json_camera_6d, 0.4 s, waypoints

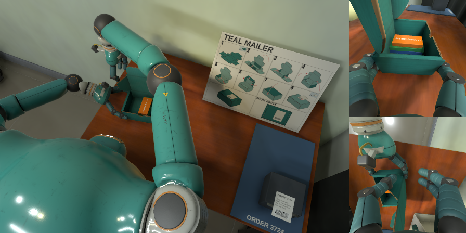R -222 -178 943, -2 46 89, 20 -87 45, 45, tips 0 -32 145, 12 30 146, -12 31 147. L -198 -55 1004, 90 34 27, -19 87 -46, 111, tips 0 65 146, 12 -62 147, -12 -63 147. Base. Camera 1644, -1 -46 -89
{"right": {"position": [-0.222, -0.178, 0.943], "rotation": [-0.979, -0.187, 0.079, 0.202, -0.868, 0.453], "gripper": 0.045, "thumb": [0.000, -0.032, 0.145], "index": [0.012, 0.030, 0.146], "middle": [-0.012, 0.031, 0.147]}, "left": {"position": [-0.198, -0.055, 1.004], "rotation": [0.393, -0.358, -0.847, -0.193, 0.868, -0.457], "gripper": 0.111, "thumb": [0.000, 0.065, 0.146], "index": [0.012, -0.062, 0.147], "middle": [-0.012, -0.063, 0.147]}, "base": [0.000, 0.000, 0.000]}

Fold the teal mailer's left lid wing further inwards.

{"right": {"position": [-0.199, -0.151, 0.930], "rotation": [-0.979, -0.188, 0.078, 0.203, -0.868, 0.453], "gripper": 0.034, "thumb": [0.000, -0.025, 0.145], "index": [0.012, 0.024, 0.146], "middle": [-0.012, 0.024, 0.147]}, "left": {"position": [-0.198, -0.053, 1.007], "rotation": [0.397, -0.364, -0.842, -0.194, 0.864, -0.465], "gripper": 0.096, "thumb": [0.000, 0.052, 0.149], "index": [0.012, -0.050, 0.149], "middle": [-0.012, -0.050, 0.149]}, "base": [0.000, 0.000, 0.000]}
